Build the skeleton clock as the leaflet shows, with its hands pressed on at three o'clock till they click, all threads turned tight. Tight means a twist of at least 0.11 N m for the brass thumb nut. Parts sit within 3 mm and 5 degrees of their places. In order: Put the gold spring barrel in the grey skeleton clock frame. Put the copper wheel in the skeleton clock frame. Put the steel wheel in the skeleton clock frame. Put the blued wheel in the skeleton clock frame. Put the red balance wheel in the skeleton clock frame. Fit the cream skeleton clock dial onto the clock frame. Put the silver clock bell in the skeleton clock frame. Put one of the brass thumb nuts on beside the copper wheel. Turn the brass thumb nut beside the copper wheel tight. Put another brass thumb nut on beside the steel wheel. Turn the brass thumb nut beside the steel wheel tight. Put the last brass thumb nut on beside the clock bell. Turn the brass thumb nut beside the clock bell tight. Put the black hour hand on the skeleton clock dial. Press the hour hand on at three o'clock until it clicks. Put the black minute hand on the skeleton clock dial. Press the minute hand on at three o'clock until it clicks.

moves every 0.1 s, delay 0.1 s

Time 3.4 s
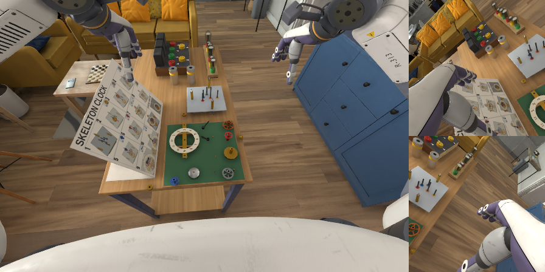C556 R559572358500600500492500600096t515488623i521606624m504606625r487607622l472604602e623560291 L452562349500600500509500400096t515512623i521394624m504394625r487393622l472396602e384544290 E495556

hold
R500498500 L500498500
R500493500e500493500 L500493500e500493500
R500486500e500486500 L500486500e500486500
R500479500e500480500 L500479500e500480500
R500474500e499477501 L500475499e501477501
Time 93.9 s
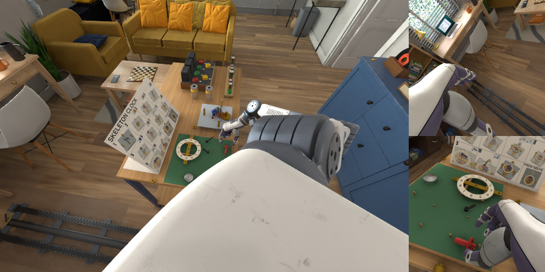C555 R530676360492591460402500520029t515516624i515577625m506543575r490540566l478539560e593596315 L381563276500600500578500438096t515512623i521394624m504394625r487393622l472396602e376544186 E448555

R502513499499511497500
R502519498499509497500
R501520499
R500517500
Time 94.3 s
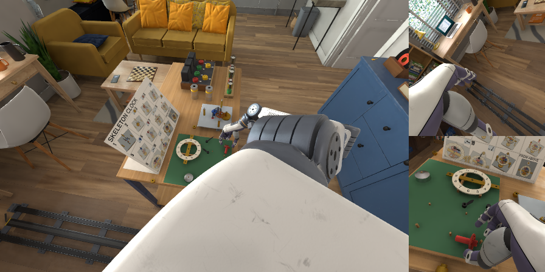C555 R531681360490591460405503530029t515516624i515577625m506543575r490540566l478539560e593597313 L381563276500600500578500438096t515512623i521394624m504394625r487393622l472396602e376544186 E448555

R500513501
hold
R500502500
hold
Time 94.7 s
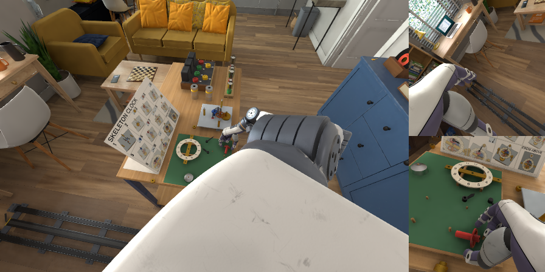C555 R531686360491591460405503530029t515516624i515577625m506543575r490540566l478539560e591601313 L381563276500600500578500438096t515512623i521394624m504394625r487393622l472396602e376544186 E448555

hold
Rt500505500i500495500
hold
Rt500505500i500495500
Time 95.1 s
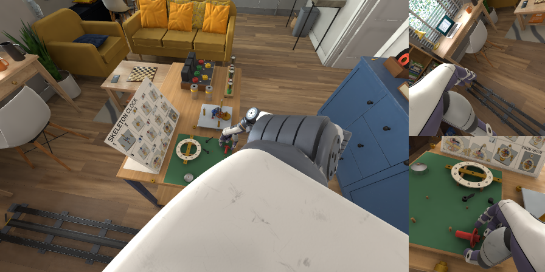C555 R531686360491591460405503530026t515519624i515575625m506543575r490540566l478539560e591601313 L381563276500600500578500438096t515512623i521394624m504394625r487393622l472396602e376544186 E448555

Rt500504500i500495500
Rt500504500i500495500
Rt500504500i500495500
Rt500501500i500498500
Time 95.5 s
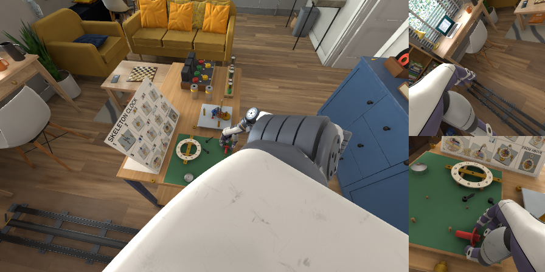C555 R531686360491591460405503530019t515523625i515570626m506543575r490540566l478539560e591601313 L381563276500600500578500438096t515512623i521394624m504394625r487393622l472396602e376544186 E448555

Rt500503499i500496499m500500498r500500498l501500498
Rt500505499i500494499m500500497r500500497l501500497
Ri500495499m500500497
R500499500m500500497r500501498l500501498
R500498500
R500495500
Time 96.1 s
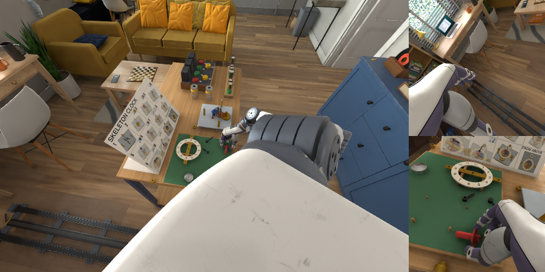C555 R531686360491591460405503530019t515523624i515569626m506544571r490540563l479539557e591601313 L381563276500600500578500438096t515512623i521394624m504394625r487393622l472396602e376544186 E448555

R500493500
R500490500
R500487500e507490501
R500485500e508488501
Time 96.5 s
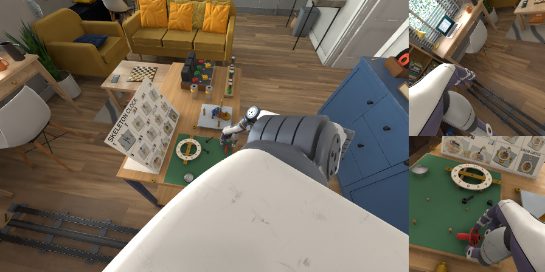C555 R531683360491591460405503530019t515523624i515569626m506544570r490541562l479540556e592599313 L381563276500600500578500438096t515512623i521394624m504394625r487393622l472396602e376544186 E448555

R501485500e507489501
R500485500e507490500
R500485500e506491500
R500487499e506492499
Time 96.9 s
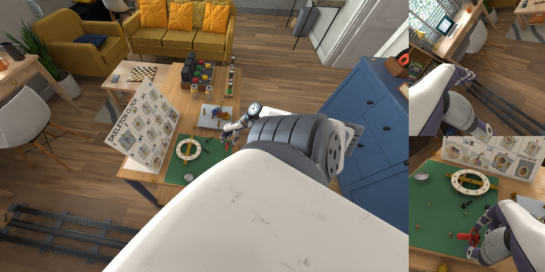C555 R531677360491591460405503530019t515523624i515569626m506544570r490541562l479540556e595594313 L381563276500600500578500438096t515512623i521394624m504394625r487393622l472396602e376544186 E448555

R500488500e504493500
R500492500e503495500
Re501497500
hold
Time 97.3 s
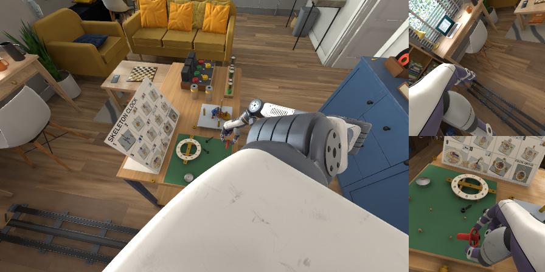C555 R531672360491591460405503530019t515523624i515569626m506544570r490541562l479540556e597592313 L381562276500600500578500438096t515512623i521394624m504394625r487393622l472396602e376544186 E448555

hold
hold
R498497498505500499500
R496494497510500498500
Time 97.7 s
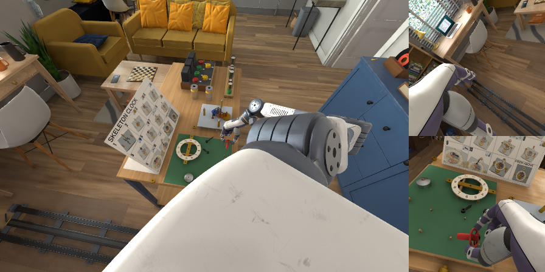C555 R531672360491591460405503530019t515523624i515569626m506544570r490541562l479540556e597592313 L381563276500600500578500438096t515512623i521394624m504394625r487393622l472396602e376544186 E448555

R494494495514499498500
R493496494516499498500
R492498494516499497500
R492500494516499497500
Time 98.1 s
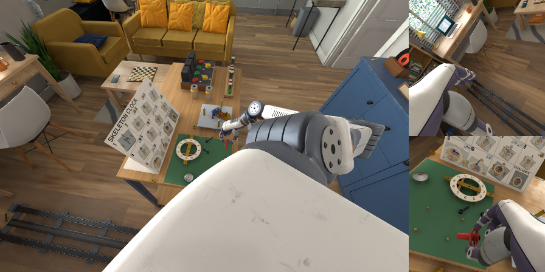C555 R529671359494597476404501529019t515523624i515569626m506544570r490541562l479540556e601589308 L381563276500600500578500438096t515512623i521394624m504394625r487393622l472396602e376544186 E448555

R492501495516499497500e506499486
R493503495516499497500e504508480
R494505495516499497500e502511479
R495506495516499497500e500512479
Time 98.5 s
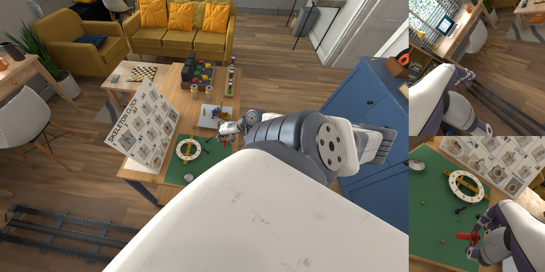C555 R526671357498600499404499528019t515523624i515569626m506544570r490541562l479540556e603589302 L381563276500600500578500438096t515512623i521394624m504394625r487393622l472396602e376544186 E448555

R496507495516499497500
R496507497516499497500
R497508497516499496500
R498509497516499496500
